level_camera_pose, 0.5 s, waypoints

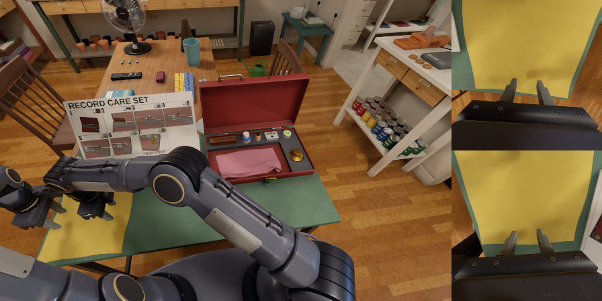R -378 633 250, 0 100 0, -17 0 99, 41. L -535 634 223, 1 100 0, 17 -1 -98, 41. Base. Head -9 52. Camera 675, 0 78 62, 100 0 0
R405658312500600500483500599041 L366658306501600500517499402041 B500500500 E500500

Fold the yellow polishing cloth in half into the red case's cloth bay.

R406666313501600500486500599041 L366666308500600500513500401041 E499500
